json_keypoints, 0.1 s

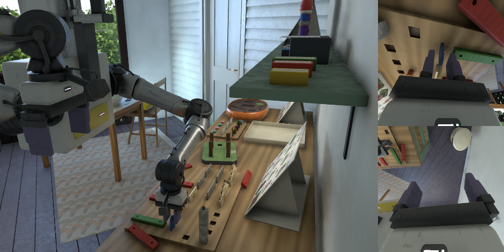R 312 -413 501, 0 0 -100, 0 -100 0, 94. L 370 -31 63, 0 0 -100, -100 9 0, 28. Base. Camera 664 -821 690, -26 91 -34, 96 27 -2
{"right": {"points": [311.9, -413.3, 621.0, 311.9, -356.4, 500.9, 311.8, -470.4, 501.0]}, "left": {"points": [369.3, -31.5, 182.5, 345.8, -28.9, 62.4, 393.8, -33.2, 62.6]}, "base": [0.0, 0.0, 0.000]}

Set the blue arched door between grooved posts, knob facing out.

{"left": {"points": [369.3, -31.4, 182.5, 359.8, -30.2, 62.5, 380.0, -32.0, 62.6]}, "base": [-0.1, 0.0, 0.000]}
